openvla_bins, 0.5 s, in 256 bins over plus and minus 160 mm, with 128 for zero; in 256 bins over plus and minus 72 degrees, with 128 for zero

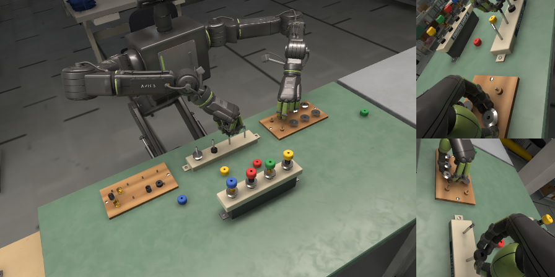R 66 -27 1001, 11 73 68, 99 1 -17, 14, tips 15 32 124, 24 61 125, 7 60 125, -10 43 56, -22 42 51. L 275 -94 1133, 10 75 66, 32 -65 69, 26, tips 15 -24 125, 24 -66 126, 6 -66 126, -10 -40 66, -21 -39 59. Base. Camera 743, -10 -74 -67

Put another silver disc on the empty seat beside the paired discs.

129 137 136 128 128 128 1 128 128 128 128 128 128 128 128 128 128 128 128 128 128 128 128 128 128 128 128 128 26 129 121 125 127 133 126 128 133 127 128 128 124 129 128 126 128 128 128
